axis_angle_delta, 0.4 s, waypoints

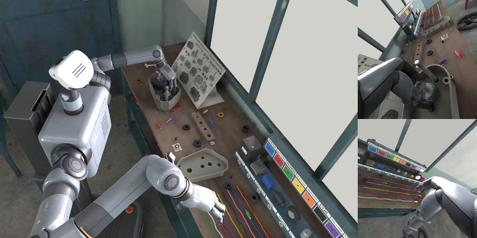R 517 -299 450, 0 0 -100, 100 0 0, 96, tips 17 -13 122, 29 106 123, 6 107 125, -18 107 121. L 328 580 121, 1 0 -100, -86 51 0, 26, tips 16 -21 124, 25 -64 126, 6 -63 124, -14 -42 56. Base. Camera 451 -707 1303, -2 66 -75, 99 9 5

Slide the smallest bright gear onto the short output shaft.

right position: 0.0 0.0 0.0
left position: 0.0 0.0 -0.5; rotation: 0.85 -0.49 0.20 0.1; gripper: 1.2; thumb: 0.2 -1.7 -0.4; index: -0.1 1.0 -0.3; middle: 0.0 0.5 -0.2; ring: 0.0 0.0 0.0
base: 0.0 0.0 0.0
